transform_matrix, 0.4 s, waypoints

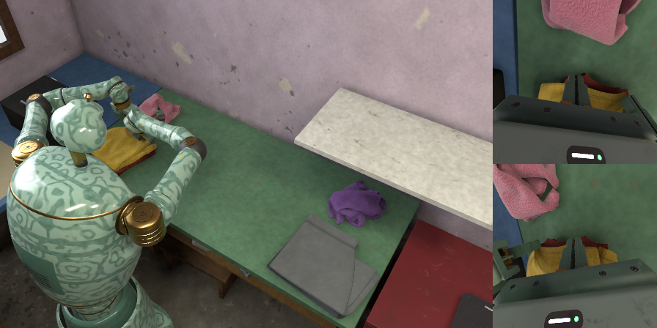R 557 167 64, 45 29 -84, -3 -94 -34, 3. L 578 278 57, 14 -2 -99, -3 -100 1, 3. Base. Camera -370 -891 1296, 59 37 -72, 53 -85 0
right matrix: 0.893 -0.032 0.450 0.557 -0.180 -0.940 0.291 0.167 0.413 -0.341 -0.844 0.064; gripper: 0.003
left matrix: 0.989 -0.029 0.144 0.578 -0.027 -0.999 -0.018 0.278 0.145 0.014 -0.989 0.057; gripper: 0.003
base: 0.000 0.000 0.000

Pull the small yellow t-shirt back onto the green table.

right matrix: 0.894 -0.027 0.447 0.508 -0.152 -0.957 0.247 0.164 0.421 -0.289 -0.860 0.202; gripper: 0.006
left matrix: 0.941 -0.041 0.336 0.518 0.036 -0.974 -0.222 0.278 0.336 0.221 -0.916 0.201; gripper: 0.005
